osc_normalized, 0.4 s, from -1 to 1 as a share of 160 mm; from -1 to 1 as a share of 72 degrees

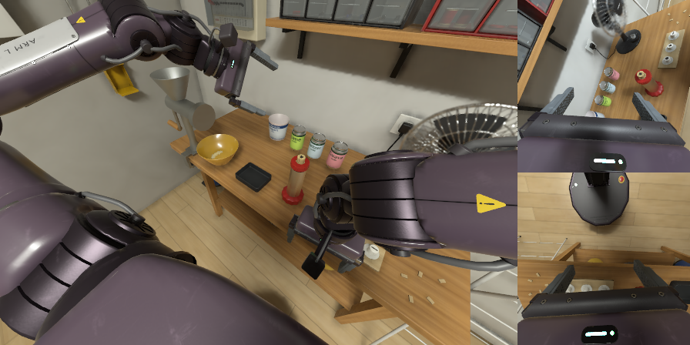R 307 12 163, 0 0 -100, 0 100 0, 110. L 519 275 395, 64 -56 -53, -70 -14 -70, 110. Base. Camera 121 46 570, 58 37 -73, 54 -84 0

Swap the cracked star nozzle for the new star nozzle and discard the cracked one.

[0.037, 0.026, -0.014, 0.023, -0.036, -0.084, -0.45, 0.028, -0.051, 0.050, -0.002, -0.108, -0.060, -0.49, 0.000, 0.000, 0.000]
